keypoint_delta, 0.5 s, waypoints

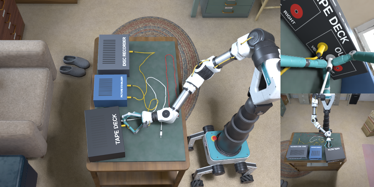R -83 1746 819, -96 29 -1, -15 -47 87, 8, tips 0 -7 165, 13 9 166, -8 3 167. Base. Camera 1785, 2 86 50, 100 -2 0

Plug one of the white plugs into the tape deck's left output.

R510497501503508483498489517t500484504i504500502m491507501 B500501500
